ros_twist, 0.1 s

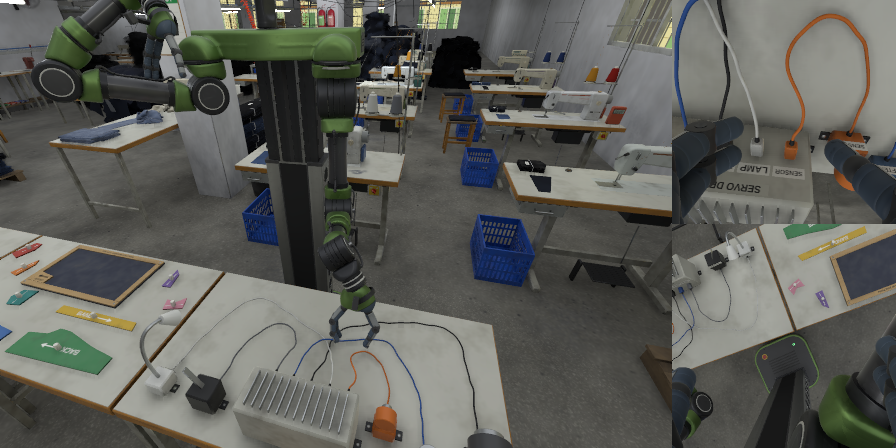R 238 -232 1529, 28 -1 -96, -32 -94 -8, 126, tips 0 -75 146, 12 74 147, -12 74 147. L 561 356 942, 39 -5 -92, 6 100 -3, 60, tips 0 39 146, 12 -37 147, -12 -39 147. Base. Camera 1058 434 1646, -81 -19 -56, -21 98 -2

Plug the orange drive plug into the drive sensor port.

right_twist: {linear: {x: 0.002, y: -0.003, z: -0.001}, angular: {x: 0.00, y: 0.00, z: 0.00}}
right_gripper: {position: 0.126}
right_thumb: {thumb_x: 0.000, thumb_y: 0.000, thumb_z: 0.000}
right_index: {index_x: 0.000, index_y: 0.000, index_z: 0.000}
right_middle: {middle_x: 0.000, middle_y: 0.000, middle_z: 0.000}
left_twist: {linear: {x: -0.125, y: -0.023, z: 0.037}, angular: {x: 0.05, y: -0.36, z: -0.01}}
left_gripper: {position: 0.060}
left_thumb: {thumb_x: 0.000, thumb_y: 0.000, thumb_z: 0.000}
left_index: {index_x: 0.000, index_y: 0.000, index_z: 0.000}
left_middle: {middle_x: 0.000, middle_y: 0.000, middle_z: 0.000}
cmd_vel: {linear: {x: 0.000, y: 0.000}, angular: {z: 0.00}}
